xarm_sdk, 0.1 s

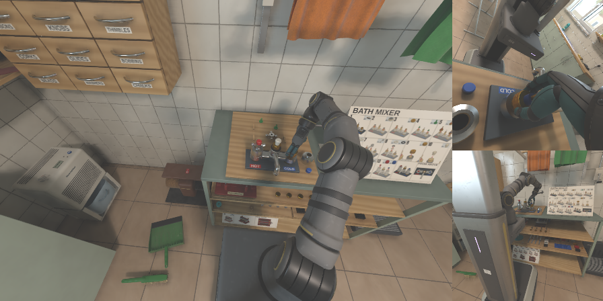R 486 -81 855, 1 0 -100, -79 61 0, 34, tips 13 16 104, 18 62 105, 3 64 105. Base. Camera 17 165 1405, 63 6 -77, 9 -100 0
arm.set_servo_cartesian([485.9, -80.7, 854.7, -179.8, 0.4, -127.9])
arm.set_gripper_position(362)
arm.move_thumb(12.5, 16.1, 104.1)
arm.move_index(17.7, 62.3, 105.0)
arm.move_middle(2.9, 63.7, 104.5)
base.move(0.0, 0.0, 0.0)

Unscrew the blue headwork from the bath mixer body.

arm.set_servo_cartesian([486.1, -80.5, 855.1, -180.3, 0.1, -108.5])
arm.set_gripper_position(205)
arm.move_thumb(12.6, 40.4, 97.2)
arm.move_index(17.2, 49.5, 102.2)
arm.move_middle(3.5, 56.4, 102.5)
base.move(0.0, 0.1, 0.0)
